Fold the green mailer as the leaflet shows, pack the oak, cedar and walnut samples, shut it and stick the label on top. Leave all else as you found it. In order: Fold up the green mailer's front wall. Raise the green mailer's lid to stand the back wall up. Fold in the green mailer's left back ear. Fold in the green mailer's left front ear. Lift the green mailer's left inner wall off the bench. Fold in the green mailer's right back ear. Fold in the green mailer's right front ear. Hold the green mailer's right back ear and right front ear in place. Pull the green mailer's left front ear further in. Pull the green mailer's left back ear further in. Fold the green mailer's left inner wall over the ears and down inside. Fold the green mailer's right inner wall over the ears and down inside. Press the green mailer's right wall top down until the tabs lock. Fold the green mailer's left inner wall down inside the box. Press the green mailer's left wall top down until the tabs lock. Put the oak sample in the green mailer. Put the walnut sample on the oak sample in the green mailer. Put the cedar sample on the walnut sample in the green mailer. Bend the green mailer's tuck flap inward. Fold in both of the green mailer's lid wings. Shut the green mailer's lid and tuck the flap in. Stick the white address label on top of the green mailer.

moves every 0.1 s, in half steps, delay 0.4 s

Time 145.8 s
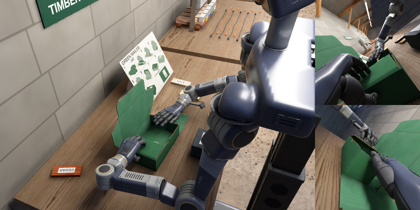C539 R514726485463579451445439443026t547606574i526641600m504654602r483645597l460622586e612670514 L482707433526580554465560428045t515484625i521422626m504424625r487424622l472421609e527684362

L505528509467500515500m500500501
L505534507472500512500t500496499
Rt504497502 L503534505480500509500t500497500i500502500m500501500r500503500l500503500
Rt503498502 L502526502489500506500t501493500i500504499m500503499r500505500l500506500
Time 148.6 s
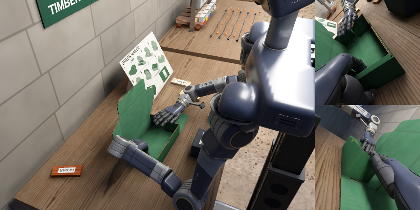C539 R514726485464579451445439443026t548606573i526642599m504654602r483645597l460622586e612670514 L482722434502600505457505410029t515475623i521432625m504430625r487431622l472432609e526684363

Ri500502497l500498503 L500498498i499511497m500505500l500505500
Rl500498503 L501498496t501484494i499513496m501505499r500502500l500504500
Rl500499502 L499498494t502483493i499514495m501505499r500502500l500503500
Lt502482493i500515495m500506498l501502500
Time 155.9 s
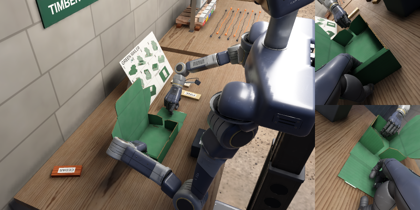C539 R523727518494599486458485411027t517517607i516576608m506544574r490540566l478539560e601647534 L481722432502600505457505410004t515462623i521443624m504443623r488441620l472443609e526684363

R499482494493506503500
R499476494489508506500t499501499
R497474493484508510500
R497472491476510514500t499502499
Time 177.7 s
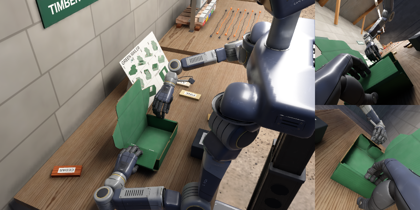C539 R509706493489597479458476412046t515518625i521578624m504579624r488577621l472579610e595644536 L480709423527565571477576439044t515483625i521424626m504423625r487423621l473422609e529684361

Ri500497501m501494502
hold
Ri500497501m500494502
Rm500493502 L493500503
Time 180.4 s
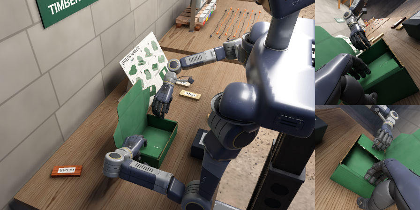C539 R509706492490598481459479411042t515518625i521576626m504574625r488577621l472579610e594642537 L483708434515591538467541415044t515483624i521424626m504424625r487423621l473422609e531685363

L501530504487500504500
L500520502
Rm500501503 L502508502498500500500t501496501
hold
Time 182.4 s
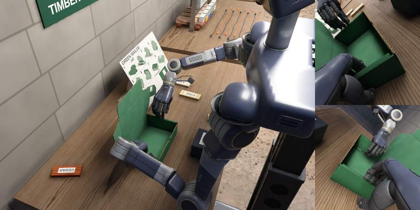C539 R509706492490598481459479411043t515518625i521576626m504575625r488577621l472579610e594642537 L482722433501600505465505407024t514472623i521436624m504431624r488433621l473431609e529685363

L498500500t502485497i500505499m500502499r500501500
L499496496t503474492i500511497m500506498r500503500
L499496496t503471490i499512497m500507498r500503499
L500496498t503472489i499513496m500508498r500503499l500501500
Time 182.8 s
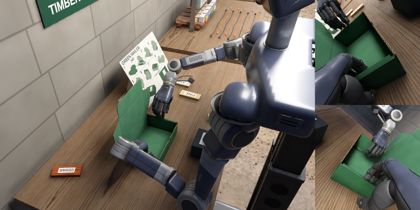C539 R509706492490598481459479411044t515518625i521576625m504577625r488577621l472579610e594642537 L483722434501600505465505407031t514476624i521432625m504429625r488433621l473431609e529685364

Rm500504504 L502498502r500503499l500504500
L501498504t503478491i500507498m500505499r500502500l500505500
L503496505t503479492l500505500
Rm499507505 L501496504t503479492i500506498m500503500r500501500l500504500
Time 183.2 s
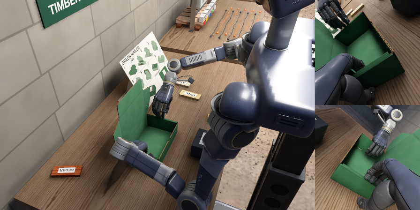C539 R509706492490598481459479411043t515518625i521576625m504576625r488577621l472579610e594642537 L482722432501600505465505407017t515469623i521439623m504434623r488435621l473431609e529685363

L502498502t503479492i500508498
Lt502479491i500509497m500503500r500501500l500503500
Rm499507505 L502500502t502479491i500511496m500504499r500501500
Lt502478491l500502500
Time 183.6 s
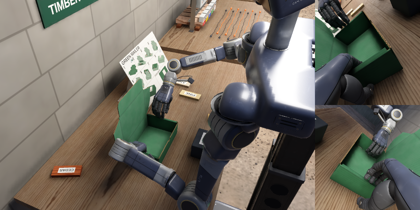C539 R508706492490598482459479411042t515518625i521576625m504574624r488577621l472579610e594642537 L481721431501600505465505406006t515463621i520444622m504440622r488438620l473436609e529685363

Rm499507504 L502502502i499512496m501505499r500501500l500502500
Rm499507504 Lt502477491r500501500
Rm499507504
Lt503476489i500513495m500506497r500501500l501502499
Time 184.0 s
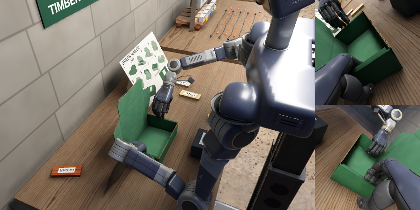C539 R509706492490598482459479411043t515518625i521576625m504575625r488577621l472579610e594642537 L481721431501600505465505407005t515462622i521443623m504441623r488439620l473439609e529685363

hold
Lr500501500
R502518500t500498500i500501500m499508504r500502500l500501500 Lt502478491i498510496m500505498l500501500
R502490500 L502502500t501482493i498508497m500504498
R501462492505504495500m499508503 Lt501485495i499507498m500503499
R501448468502518498500i500501500m500500499e514462514 L500502500t501487496i500507498
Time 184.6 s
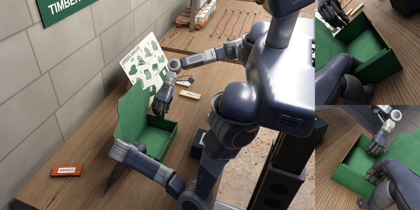C539 R509706492490598481459479411044t515518625i521576625m504577625r488577621l472579610e594642537 L481722431501600505465505407004t515462623i522444624m504442623r488440620l473440609e529685363

R506456448502534502500m501495497e528462512 Lt500489496i500506498
R510474437499542504500m501494497e527466508 Lt500490497
R508488434499544504500 Lt500491497i500505498
R505496442497542504500e486450512 Lt500492497r500500501
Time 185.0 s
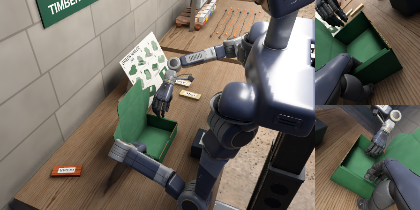C539 R509702492492598483458481411049t515516625i521577625m503584629r488578621l472580610e594640538 L481722431502600505464505407005t515462623i521443624m504442623r488440621l473440609e530685363

R503496452497532504500e480466509 L500502498
R504496460497524504500e490500500 Li500504499m500503499
R506498462497522504500e512546490 Lt500492498r500501500l501500500
R505498464497522504500e530586474
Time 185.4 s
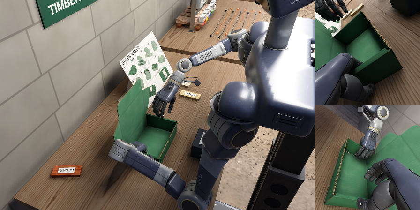C539 R510696480486598487435481427047t515516625i521578625m504579626r488578621l472580610e599631541 L481722431501600505465505407005t515463623i521443624m504442624r488440621l473441609e530685363

R503496466498524502500e534604461 Li499505498
R503498456500530502500e531620442
R503498444499538504500e520628422 Lm500504498r500502500l499500500
R504496436499544506500e505620412
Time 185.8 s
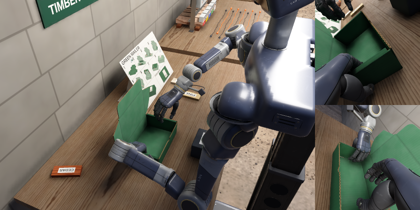C539 R511696471481597488422478442047t515516625i521578625m504578626r488578621l472580610e598630541 L481722431502600505464505407005t515463623i521443625m504442624r488440622l473441609e530685363

R505494430499548506500e482608406
R503492426499552506500e456596402
R501494417499554506500e434586389
R498496411499556508500e434580360
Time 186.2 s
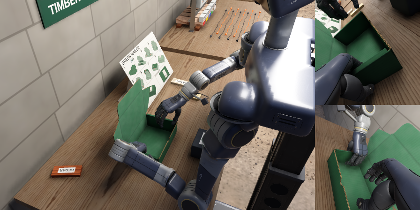C539 R511695463477597491413476457047t515516625i521578625m504578626r488578621l472580610e604656528 L481722431502600505465505407005t515463624i521443624m504442624r488441622l473440609e530685363

R489508411499544506500e471566346
R477522415500524502500e514546344
R465532424500508500500
R464534432500502500500
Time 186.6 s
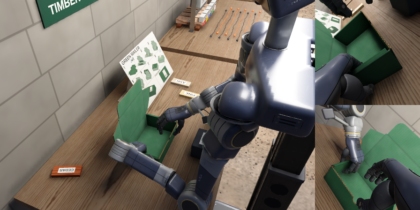C539 R511694446471596500404471497047t515516625i521578625m504578626r488578621l472580610e596677507 L481722431502600505464505407005t515463624i521443624m504442623r487441622l472440609e530685363

R474522456
R489508482
hold
hold
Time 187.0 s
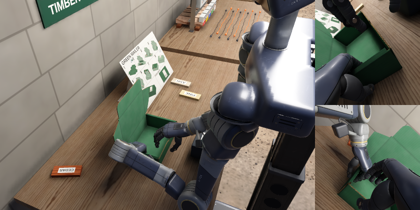C539 R507698427470595505407469518047t515516625i521578625m504578626r488578621l472580610e596688474 L481722431502600505464505407005t515463624i521443624m504442623r487441622l472440609e530685363

hold
hold
hold
R502498502
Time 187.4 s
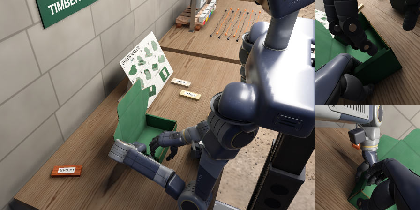C539 R503701421470595506407470518047t515516625i521578625m504578626r488578621l472580610e600687462 L481722431502600505464505407005t515463624i521443624m504442623r487441622l472440609e530685363

hold
hold
hold
R502510502500498500500
R504522503
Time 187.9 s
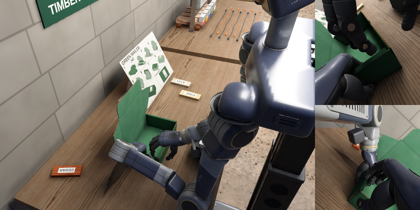C539 R503700422470595506407469518047t515516625i521578625m504578626r488578621l472580610e600687463 L481722431502600505464505407005t515463624i521443624m504442623r487442622l472440609e530685363

R504526503500498500500
R503526505500498500500
R503522505
R503518507
R503524507 Li500504499r500502499l500501500
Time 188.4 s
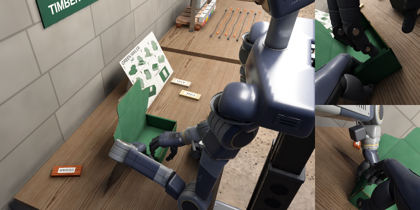C539 R503702422470595505406469517047t515516625i521578625m504578626r488578621l472580610e599688465 L481722431502600505464505407005t515463624i521443624m504442623r487442622l472440609e530685363

R501528508500500498500m499498501
R500534510
R500538512
R500544514m499497504
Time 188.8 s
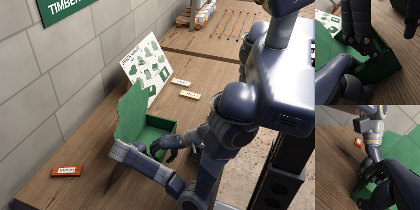C539 R504706423468595505407468516047t515516625i521578625m505579624r488578621l472580610e597688471 L481722431501600505465505407005t515463624i521443624m504442623r487441622l472440609e530685363

R500548514m499495504
R500546514m498494505
Rm498493505
Rm498492505
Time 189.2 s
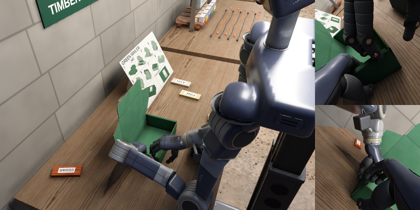C539 R504708423465594504408465515048t515516625i521578625m505580622r488578621l472580610e595687477 L481722431501600505464505407005t514463624i521442625m504442624r487441622l472440609e529685363

Ri500499500m498491506
Rm497490506
Rm497490506
Rm497490506 Lt503489497i500507498m501506498l500501500
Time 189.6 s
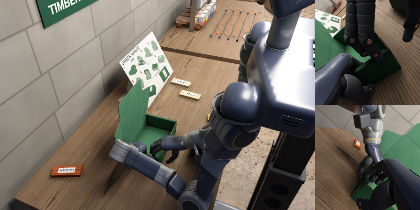C539 R504708423463593504408463515049t515516625i521578625m505581622r488578621l472580610e594687479 L482722431501600505464505407005t514462623i521442625m504442624r487441622l472440609e529685363

Lt504480492i500512496m501508496r501504499l500502500
Rm498490505e496500499 Lt505476489i499515494m501510495r501504498
Re485500508 Lt504475489m501510495r501505498l500503499
Rm498490504e478498513 Ll501503499
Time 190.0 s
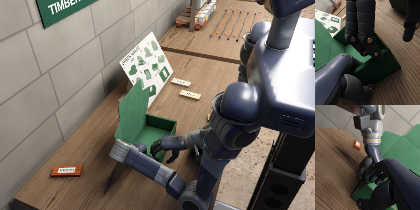C539 R504708423462593504409462515048t515516625i521577625m504580624r488578621l472580610e594687480 L482722431501600505464505407005t513462623i521442625m504442624r487441622l472440609e529685363

Rm498490504e471496518 Lm500511495r500504499
Rm498489504e462492524 Lt505475489i500515494
Re453488527
Rm498489503e447482530
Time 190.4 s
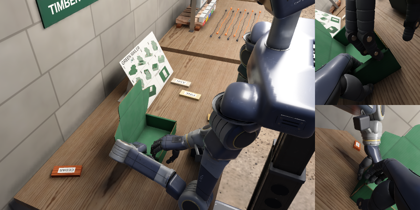C539 R504707423462592504409462514047t515516625i521577625m504580625r488578621l472580610e591687481 L482722431501600505464505407004t514462623i521443625m504442624r488442622l472441610e529685363

Re443478530
Re439474527
Re437472525
Re438468521
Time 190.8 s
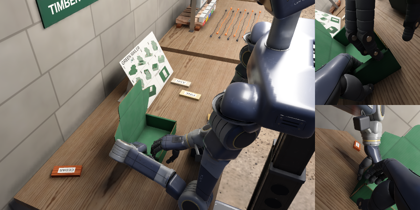C539 R504707423461592504409461514047t515516625i521577625m504579626r488578621l472580610e582685487 L482722431501600505464505407004t514462623i522444625m503443624r487442622l472441609e529685363

Rm498489502e441466517 L498500500
Re441462513 Li498514494m501511494r501504498
Re442460509
R500544512t500493500i500507500m498498504r500507500l500507500e455466503 Lt503486495i499508497m501506497r500502499l500501500
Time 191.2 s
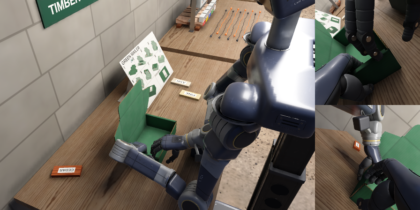C539 R504707423461592504409461514047t515516625i521577625m504579626r488578621l472580610e568679494 L482722431501600505464505407004t514462624i522444625m503443624r487442622l472442609e529685363

R501528506t500492500i500508500m497501504l501506500e476484498 Lt500499500i501501500m500501500r499500500l500501500
R502510502m497503504r500506500e491496495 L498498500t500501500i501499500m500499500r500499500l500499500
R500492498m497504503l500502500 Lt500502500i501497500m500497500r500497500l500498500
R502472500m500505500 Lt500503500i500496500m500496500r500496500l500497500
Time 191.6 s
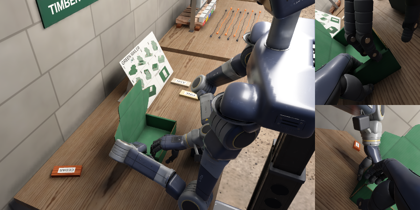C539 R503707423462592504409461515046t515516625i521578625m504577625r488579621l472580610e553670496 L482722431501600505464505407004t514462624i521443625m503443624r488442622l472442609e529685363

R513450510m501505498 L502496500t500508500i500493500m500493500r500492500l500493500
R525446532m501504497 L504484499t501517500i500486500m500487501r500485500l501487500
R539452561m502502498e517476561 L504460499t501522500i500481500m500481501r500481500l500479500
R542464583500492498500e528454595 L504442501t501520500i499481500m501485501r501485500l500479500
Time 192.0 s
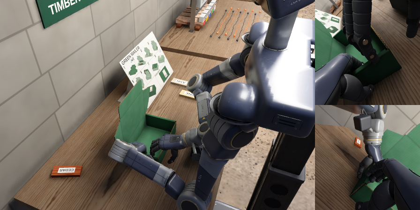C539 R503706423468595505407468516060t515508625i521585625m501581629r488586621l473587610e549667495 L481722431502600505464505407009t514465624i522441625m503440624r487440622l472440610e529685363

R534478594502476498500e544422632 L504436503i499487500m501487500r500489500
R524490597503462496500e562382649 L502440500r500494500
R518500594503454494500e578348639 L501444494500500498500i500498500
R513504589503450494500 L504448484502498498500
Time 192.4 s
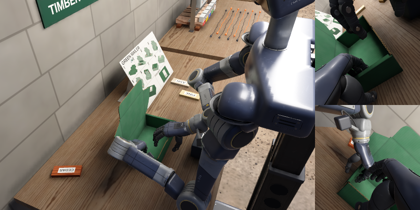C539 R509695432469595504406469515062t515508625i521585625m503585626r488586621l472588610e551665501 L481716430501600505465505407045t514483624i522424625m503424625r487422622l472422610e529685363

R511504585503448492500 L506458462507496497500
R511502585503448492500 L507468442511494496500
R509502586503448494500 L507476430513492496500
R507504588503446494500 L505478426513492496500
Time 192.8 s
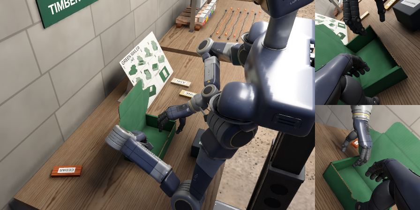C539 R513693453471596498405471487062t515508625i521585625m504585626r488586621l472588610e563641531 L481703430502600505465506407063t515492624i521415625m504414625r487414622l472412610e524683362

R506504592503444494500 L505484444509494497500
R507504596501442494500e548484501 L502494474504498499500
R509504599501440492500e524510502
R511506597503440492500e496514501
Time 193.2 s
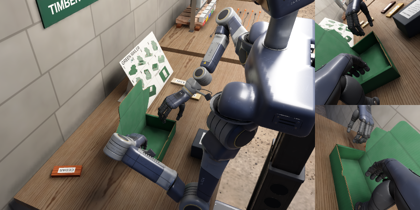C539 R516694471478597490416476451062t515508625i521585625m504585625r488586621l472588610e584609542 L483696418504599514470514406063t515492624i521415625m504414625r487414622l472412610e529684361

R510502568501456494500e482510501
R504498525 L502500498
R502498498500494500500
hold
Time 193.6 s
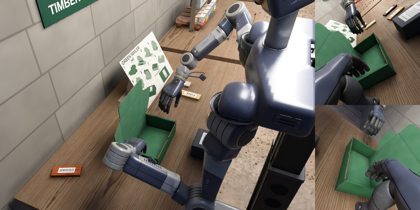C539 R517695493488598485444481419062t515508625i521585625m504585625r488586621l472588610e594603542 L483695413504598517472518406063t515492624i521415625m504414625r487414622l472412610e533685360

hold
hold
hold
R499500496 L503500496
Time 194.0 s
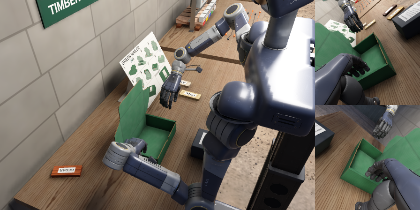C539 R518695500492598484456482412062t515508625i521585625m504585625r488586621l472588610e592605543 L483695413504598517472517406063t515492624i521415625m504414625r487414622l472412610e533685360

L505498497
L505498497
hold
R502500498
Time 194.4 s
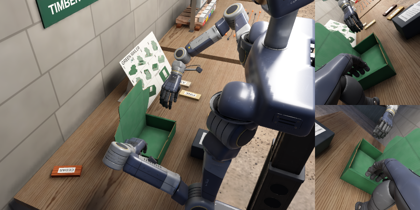C539 R518695499492598484456482412062t515508625i521585625m504585625r488586621l472588610e592605543 L483695413504598517472517406063t515492624i521415625m504414625r487414622l472412610e533685360

R510500500t500495500i500505500m500505500r500505500l500505498
R552502502504494501500t500487500i500512500m500513500r500512500l500511496
R596504505510488502500i500512500
R618502508512486502500r500508500
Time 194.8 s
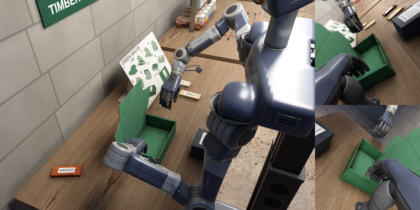C539 R518695499492598484456482412062t515508625i521585625m504585625r488586621l472588610e592605543 L483695413504598517472517406063t515492624i521415625m504414625r487414622l472412610e533685361

R620502506510486502500l500502499 L502498498500500500500
R618504508510486500500
R616506508510486500500
R616504508510484500500
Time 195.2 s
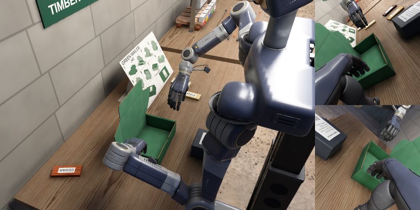C539 R532696500492599488461486409086t515496625i521597626m504597626r488597621l472598606e599602542 L483695413505598517472517406063t515492624i521415625m504414625r487414622l472412610e533685361

R618504506510484500500e581476458 L502500498
R618504506510486502500e593490446
R610504507508486501500e599504438
R570502505506492499500e561506457
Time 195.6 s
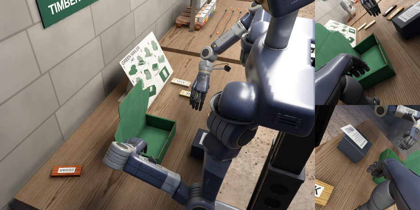C539 R554697502492599494470492405088t515495625i521598626m504598626r488599621l472599605e617595537 L483695413505598517472517406063t515492624i521415625m504414625r487414622l472412610e533685360

hold
R500500500
hold
hold
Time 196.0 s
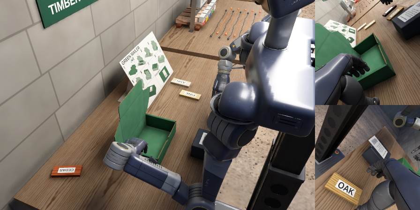C539 R579698504490600500480498402088t515495625i521598626m504598626r488599621l472599605e638592525 L483695413505598517472517406063t515492624i521415625m504414625r487414622l472412610e533685360

hold
R504498499
hold
L500500498
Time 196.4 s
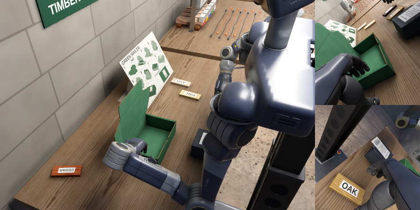C539 R582698505491600501481500402088t515495625i521598626m504598626r488599621l472599605e640593523 L483695413505598517472517406063t515492624i521415625m504414625r487414622l472412610e533685360

hold
hold
hold
R503530492t500504500i500495500m500495500r500495500l500499501
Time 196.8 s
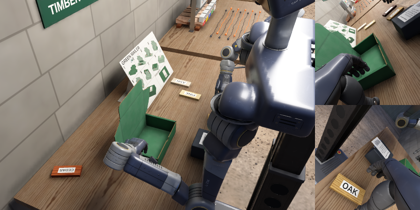C539 R582698505491600501481500402088t515495625i521598626m504598626r488599621l472599605e640592523 L484695413505598517472517406063t515492624i521415625m504414625r487414622l472412610e533685360

R502562488
R498576486i500496500r500495500l500498501
R498574488t500503500i500498500m500497500r500497500l500496502
R500562490t500499500i500501500m500500499
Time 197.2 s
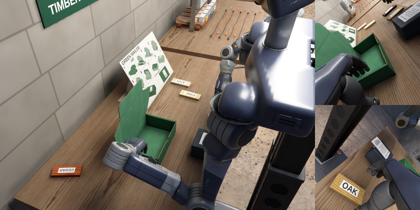C539 R582698505491600501481500402088t515495625i521598626m504598626r488599621l472599605e640593523 L483695413505598517472517406063t515492624i521415625m504414625r487414622l472412610e533685360

R503548494t500506501i500497501m500498500
R503540496t500502500i500499500m500499500
R500536498t500504500i500498500m500498500
R500520498t500510500i500495500m500497500
